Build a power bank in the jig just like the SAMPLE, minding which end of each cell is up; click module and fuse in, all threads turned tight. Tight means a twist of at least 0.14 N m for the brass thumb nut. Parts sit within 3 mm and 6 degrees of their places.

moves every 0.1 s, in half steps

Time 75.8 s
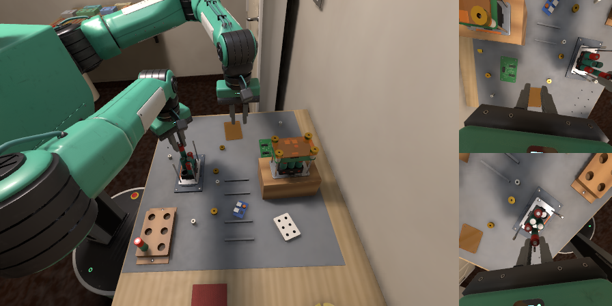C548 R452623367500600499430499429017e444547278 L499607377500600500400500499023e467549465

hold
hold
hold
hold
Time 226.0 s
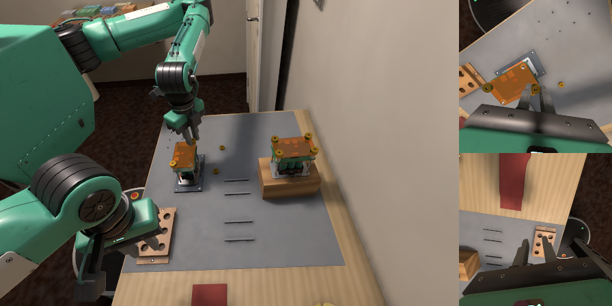C548 R451607287500600501406500467027e394546213 L463619371501600500562499578019e468557464

L498500501500608500500
L498498501502602499500
L498498501502564499500
hold
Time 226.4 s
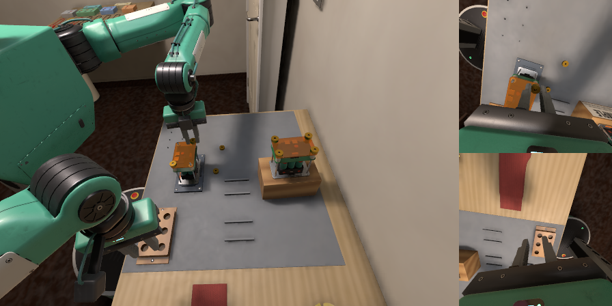C548 R451607287500600501406500467027e394546213 L463619371501600500599499511019e468557464

hold
L498498501500500500500
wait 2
L498498501500454500510
L498498501500408500508e502498499
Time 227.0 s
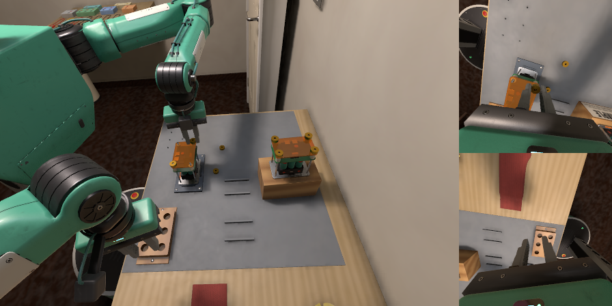C548 R451607287500600501406500467027e394546213 L463619371501600500597499524020e468557464

L498498501500392500500
L498500501499392498500e500496500
L497500500499392498500
L497498500500390500500
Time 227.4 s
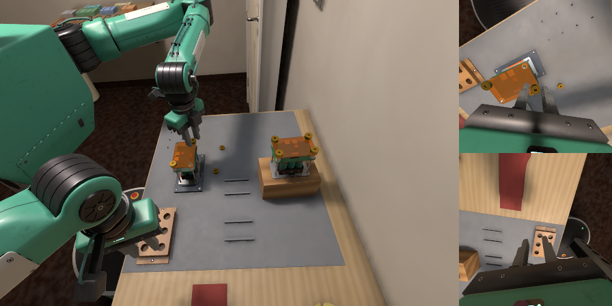C548 R451607287500600501406500467027e394546213 L463619371501600500549500587027e468556464

L498498501500390500500e502500499
L498498501500392500500
L498498501499392498500e500494503
L498500501499390498500
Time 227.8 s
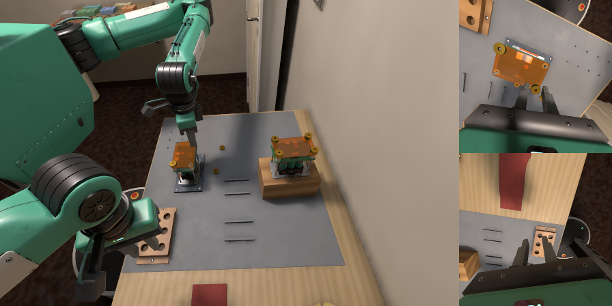C548 R451607287500600501406500467027e394546213 L463619371501600500468500595027e468556464

L498498501500390500500
L497498500500392500500e502498496
L497500500500392500500
L498498501499390498500
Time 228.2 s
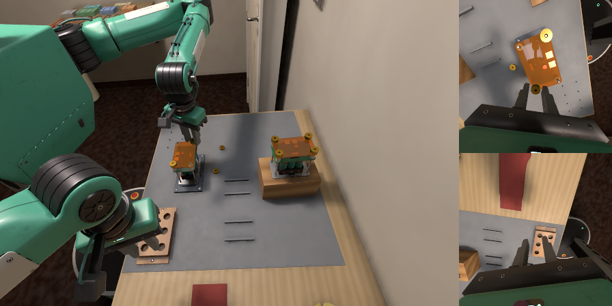C548 R451607287500600501406500467027e394546213 L463619371501600500408501540027e468556464

L498498501499390498500e500496500
L498498501498392501500
L498498501498392501500
L498498501500392500500e500494497
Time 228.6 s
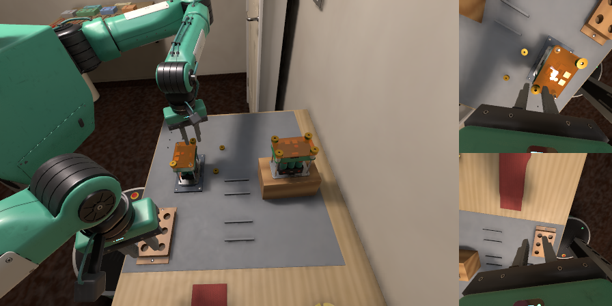C548 R451607287500600501406500467027e394546213 L463619371501600500409501459027e468556464

L498498501499392498500
L497498500499390498500
L497500503500390500500
L498500501500392500500e502498499
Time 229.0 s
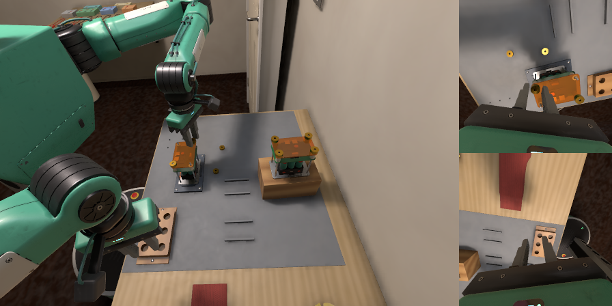C548 R451607287500600501406500467027e394546213 L463619372501600500469501405027e468555464

L500498500499392498500
L498498501499390498500
L497498503498392501500e499494498
L498498501498392501500
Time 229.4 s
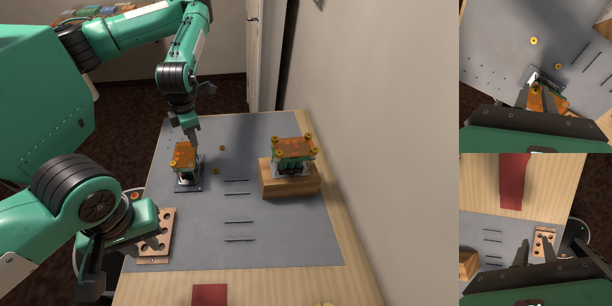C548 R451607287500600501406500467027e394546213 L463619372501600500549500413027e468554464

L497498500499390498500
L497498500499398498500
L498498501500438500500
L498500501500478500500
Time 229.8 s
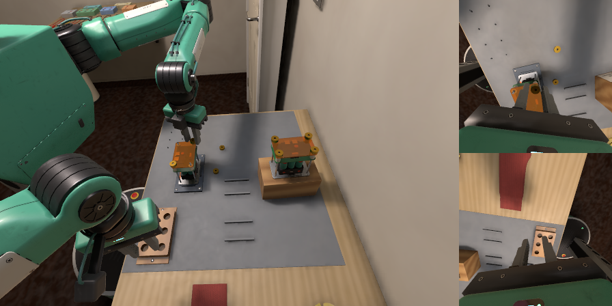C548 R451607287500600501406500467027e394546213 L463619371501600500593499464027e468554464

hold
L498498501500502500473
L498498501
hold
